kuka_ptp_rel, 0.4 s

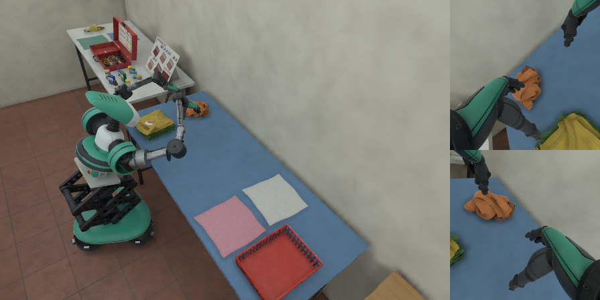R joints 133 36 -76 91 79 -89 44, 635 -97 189, 0 -1 -100, 98 18 -1, 96, tips 15 -12 123, 21 105 124, 4 106 125, -13 107 122, -28 103 103. L joints 121 33 -59 91 69 -98 41, 636 104 192, -1 0 -100, -99 17 1, 96, tips 15 12 123, 22 -105 124, 4 -107 125, -12 -106 121, -28 -102 103. Torso joints 55. Base. Camera -219 -1393 1395, 49 52 -70, 78 -63 7

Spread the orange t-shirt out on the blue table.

L: PTP_REL {A1 -0.02, A2 0.07, A3 0.03, A4 0.07, A5 0.02, A6 0.00, A7 0.01}
SET_base({forward 38.3, left -23.4, turn_left -0.38})
